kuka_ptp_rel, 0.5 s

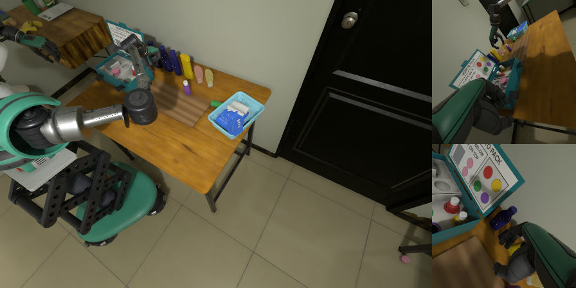R joints 90 47 -76 98 61 -64 31, 621 -138 879, 4 -5 -100, 93 38 2, 36, tips 15 21 124, 24 72 125, 7 72 125, -10 40 66, -22 39 59. L joints 50 111 -45 115 147 -53 -70, 415 349 922, 9 -14 -99, -49 86 -17, 22, tips 15 -29 125, 21 -65 125, 4 -65 126, -13 -66 122, -28 -68 109. Torso joints 171. Base. Camera 31 -874 1528, 42 30 -86, 47 -88 -7

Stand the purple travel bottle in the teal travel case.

R: PTP_REL {A1 -1.28, A2 7.06, A3 1.17, A4 -3.87, A5 3.57, A6 2.99, A7 -3.54}
R: GRIP(36.2)
L: PTP_REL {A1 0.01, A2 -0.01, A3 0.06, A4 -0.04, A5 0.01, A6 -0.06, A7 0.03}
L: GRIP(22.0)
